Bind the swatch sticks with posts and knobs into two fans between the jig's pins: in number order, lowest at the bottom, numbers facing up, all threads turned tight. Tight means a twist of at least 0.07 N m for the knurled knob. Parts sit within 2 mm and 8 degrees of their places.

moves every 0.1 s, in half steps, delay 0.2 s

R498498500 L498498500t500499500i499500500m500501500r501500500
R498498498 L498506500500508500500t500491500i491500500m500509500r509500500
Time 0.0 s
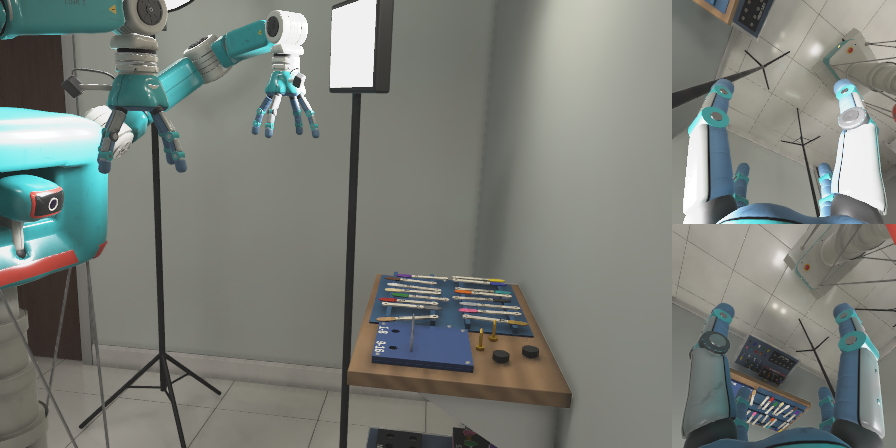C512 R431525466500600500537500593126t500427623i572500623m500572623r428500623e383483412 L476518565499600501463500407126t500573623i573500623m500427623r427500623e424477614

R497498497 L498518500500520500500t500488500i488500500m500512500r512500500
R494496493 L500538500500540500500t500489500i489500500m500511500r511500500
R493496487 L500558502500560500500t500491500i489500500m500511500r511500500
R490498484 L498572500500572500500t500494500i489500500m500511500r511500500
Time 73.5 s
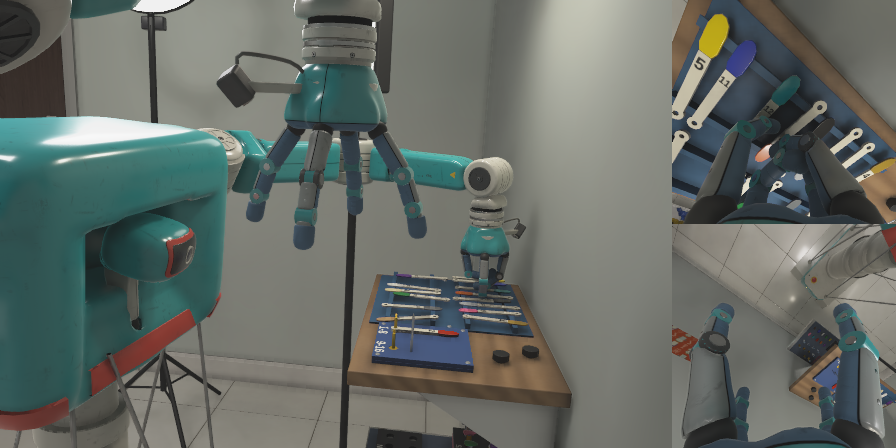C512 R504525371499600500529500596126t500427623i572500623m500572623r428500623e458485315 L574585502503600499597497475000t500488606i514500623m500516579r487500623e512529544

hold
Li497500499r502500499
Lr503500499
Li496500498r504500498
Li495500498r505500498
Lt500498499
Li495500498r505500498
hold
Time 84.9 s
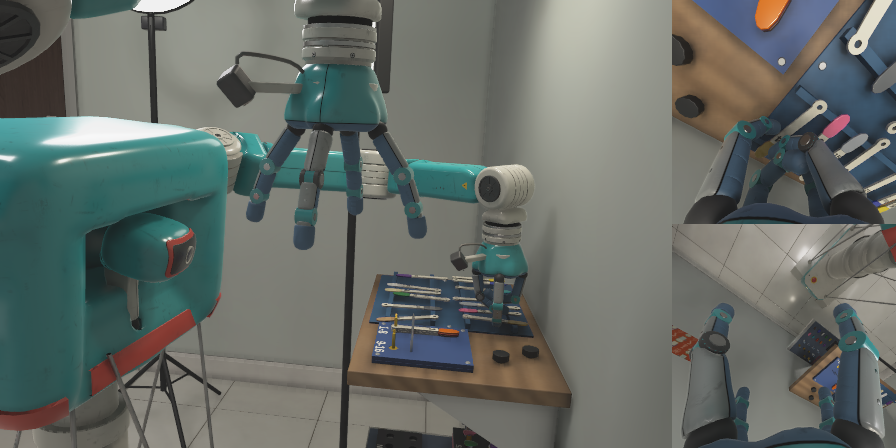C512 R504525371499600500529500596126t500427623i572500623m500572623r428500623e458485315 L571585470503600499404503527000t500488605i515500623m500516578r486500623e523533526

Lr501500500
Li499500500
hold
Lt500498499
hold
Lt500498499
Lt500498499
hold
L498498500t500497497
Lt500497496
L500500500
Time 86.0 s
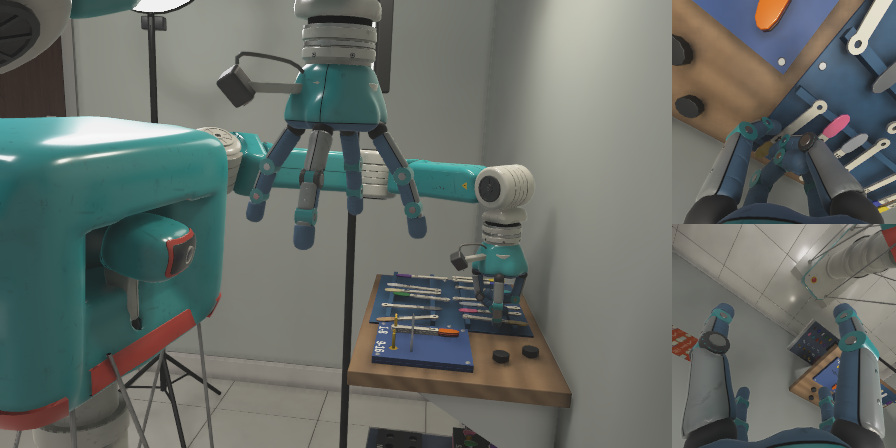C512 R504525371499600500529500596126t500427623i572500623m500572623r428500623e458485315 L571585470503600499404503527000t500488606i513500623m500516578r487500623e523533526

hold
L498498500
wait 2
Li497500500r503500500
Lt500498499
hold
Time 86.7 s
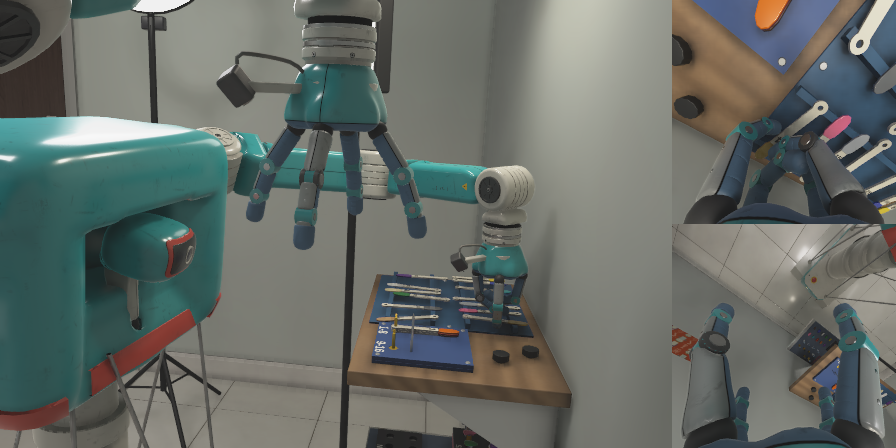C512 R504525371499600500529500596126t500427623i572500623m500572623r428500623e458485315 L571585470503600499404503527000t500488605i513500623m500516578r487500623e523533526

hold
Lt500498499i498500500
Lt500498499i497500499r503500499
Li496500499r503500498
Lt500497497i496500498r504500498
Lt500497496i495500498r505500497
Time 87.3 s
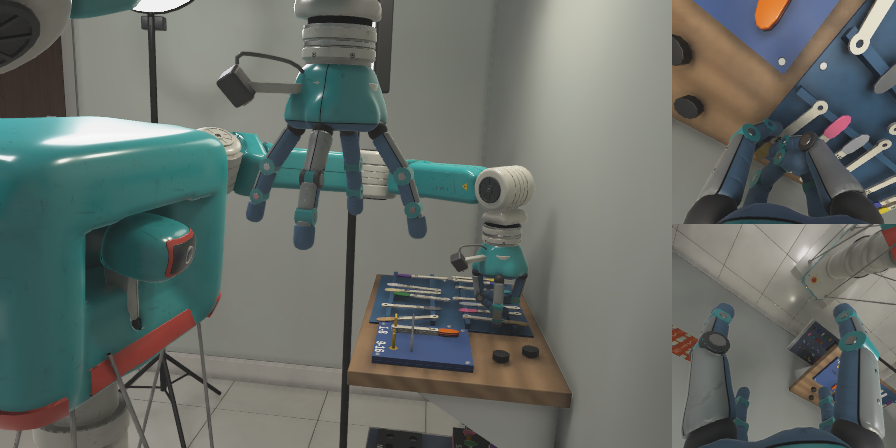C512 R504525371499600500529500596126t500427623i572500623m500572623r428500623e458485315 L571585470503600499404503527000t500489607i511500624m500516578r489500624e523533526

Li495500497
hold
Li495500496
L498496500r505500498
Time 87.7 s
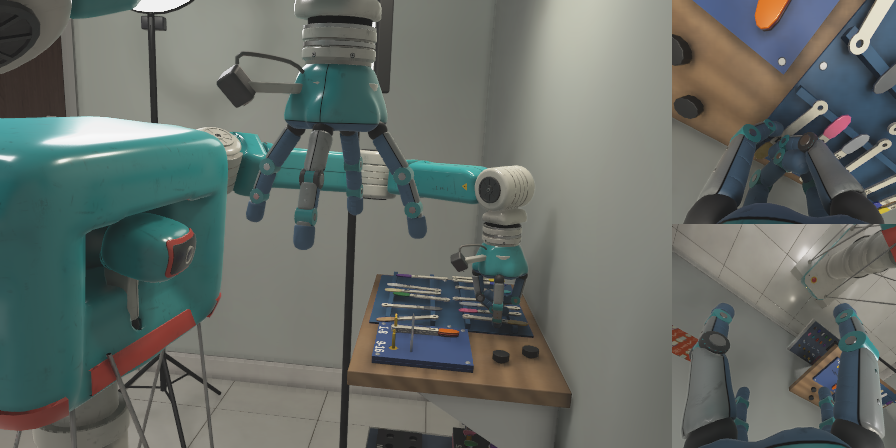C512 R504525371499600500529500596126t500427623i572500623m500572623r428500623e458485315 L571585470503600499404503527000t500488605i510500623m500516578r490500623e523533526

L498488500
L498476500
L498460500
L496448499
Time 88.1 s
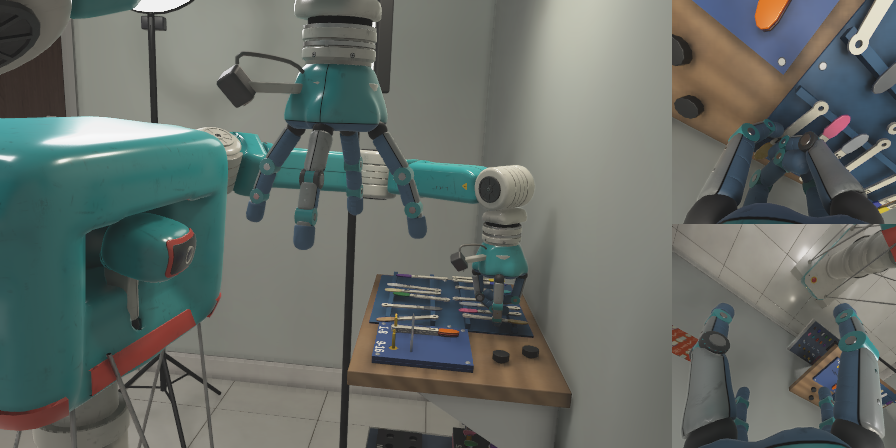C512 R504525371499600500529500596126t500427623i572500623m500572623r428500623e458485315 L571584470503600499404503527000t500488605i510500622m500516578r490500623e523533526

L482448494500498498500
L464456485500496500500
L437474473500492500500
L412488462500490500500
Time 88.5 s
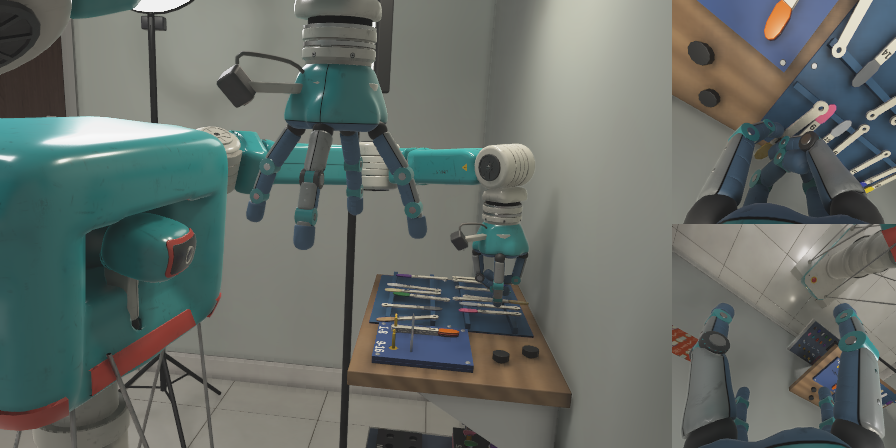C512 R504525371499600500529500596126t500427623i572500623m500572623r428500623e458485315 L569574469504600499404504526000t500488605i510500622m500516578r490500623e523528527

L398496457500490500500
L401498458500488500500
L421498466500490500500
L448498479
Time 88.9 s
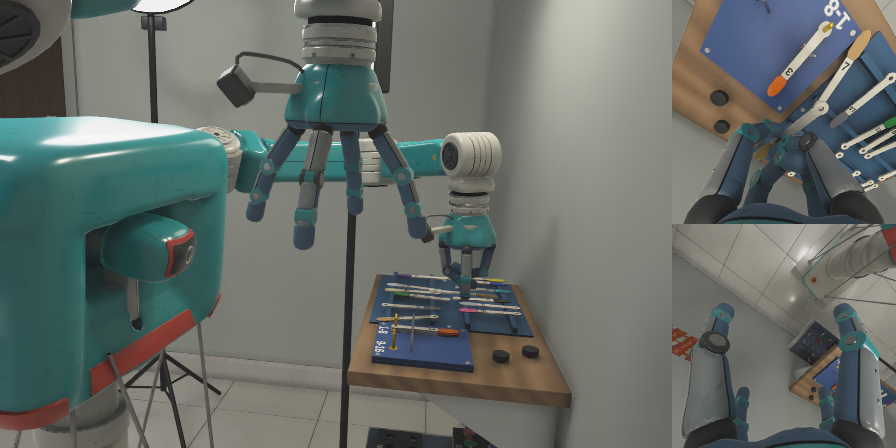C512 R504525371499600500529500596126t500427623i572500623m500572623r428500623e458485315 L550572461504600499402504520000t500488605i510500622m500516578r490500623e522528528

L475496489498498502500
hold
L498498500
hold
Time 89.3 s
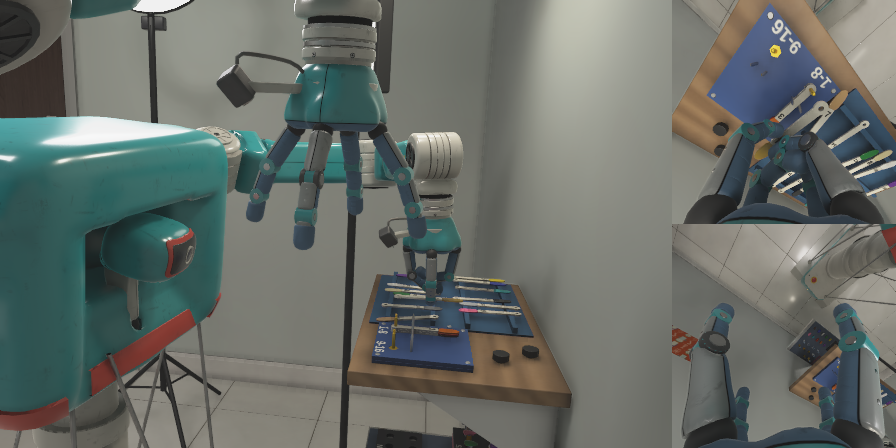C512 R504525371499600500529500596126t500427623i572500623m500572623r428500623e458485315 L541572457504600499401504516000t500488605i510500622m500516578r490500623e523529527

hold
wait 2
L498502500
L498508498
L496518499500498500500
